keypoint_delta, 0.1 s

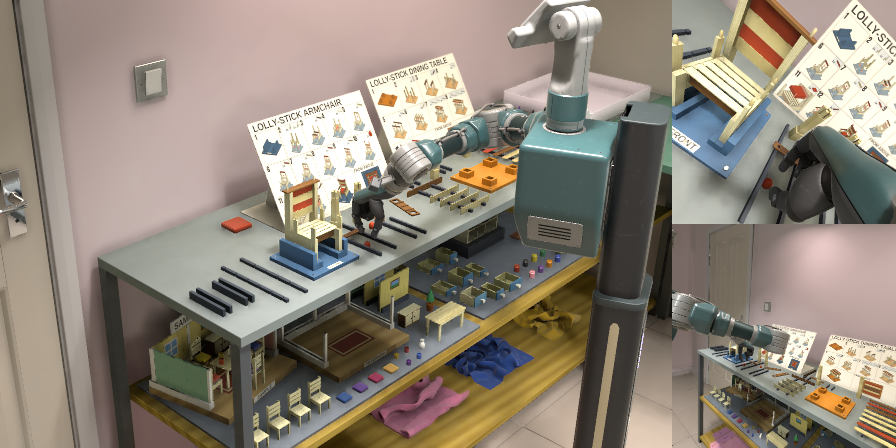R 80 992 2034, 0 100 0, -76 0 65, 11, tips 15 29 124, 15 65 125, 6 44 74, -10 40 66, -22 39 60. Base. Camera 1037, 0 43 90, 100 -1 0

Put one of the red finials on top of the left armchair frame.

R500504500t500500500i500500500m499500501r500500500l500500499 B500500500
